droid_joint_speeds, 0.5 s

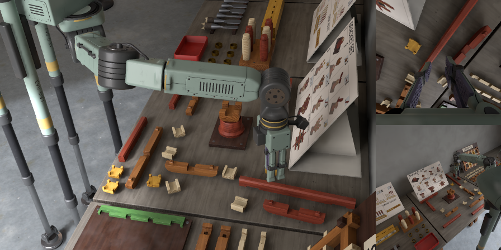R joints 39 106 -106 67 -69 83 -22, 859 -70 95, 0 1 -100, 72 -69 -1, 32. Torso joints 586. Base. Camera 1211 -899 939, -46 64 -61, 84 53 -8

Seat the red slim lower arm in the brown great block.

[-0.15, -0.09, -0.10, -0.41, 0.02, 0.02, 0.47, 0.73, 0.000, 0.000, 0.000, 0.000]
